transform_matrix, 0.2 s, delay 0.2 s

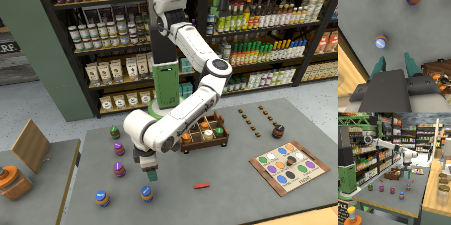R 856 -185 120, -1 1 -100, -100 1 1, 54. Base. Camera 1214 -148 689, -75 9 -66, 17 98 -7
matrix: -0.005 -1.000 -0.011 0.856 -1.000 0.005 0.005 -0.185 -0.005 0.011 -1.000 0.120; gripper: 0.054
base: 0.000 0.000 0.000

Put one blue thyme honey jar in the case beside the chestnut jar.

matrix: -0.004 -1.000 0.001 0.895 -1.000 0.004 0.003 -0.222 -0.003 -0.001 -1.000 0.095
